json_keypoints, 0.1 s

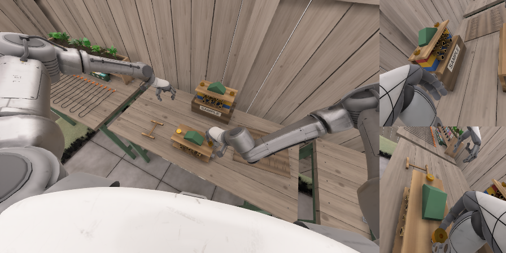R 447 -40 150, 0 0 -100, 71 70 0, 12, tips 15 30 134, 17 68 135, 7 49 68, -11 46 60. L 681 272 200, 0 0 -100, -48 88 -1, 59, tips 12 -13 134, 26 -88 135, 7 -88 135, -11 -44 72. Base. Camera 127 15 770, 54 11 -83, 19 -98 0
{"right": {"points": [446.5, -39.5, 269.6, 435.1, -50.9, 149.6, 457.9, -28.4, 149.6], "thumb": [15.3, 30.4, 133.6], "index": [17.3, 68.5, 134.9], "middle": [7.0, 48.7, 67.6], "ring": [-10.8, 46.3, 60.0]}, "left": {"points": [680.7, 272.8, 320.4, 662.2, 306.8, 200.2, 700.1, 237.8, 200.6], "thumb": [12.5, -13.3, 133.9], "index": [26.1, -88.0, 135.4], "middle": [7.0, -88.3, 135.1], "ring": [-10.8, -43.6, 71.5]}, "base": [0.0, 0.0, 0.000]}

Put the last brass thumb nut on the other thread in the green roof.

{"right": {"points": [448.5, -40.4, 269.4, 441.4, -47.6, 149.5, 455.7, -33.6, 149.4], "thumb": [16.7, 49.6, 127.8], "index": [19.5, 50.0, 128.4], "middle": [7.0, 49.0, 67.7], "ring": [-10.7, 45.7, 60.2]}, "left": {"points": [680.7, 272.4, 320.4, 662.2, 306.3, 200.2, 700.0, 237.4, 200.6], "thumb": [12.2, -13.6, 133.8], "index": [26.1, -88.2, 135.4], "ring": [-10.8, -43.6, 71.6]}, "base": [0.0, -0.2, 0.000]}
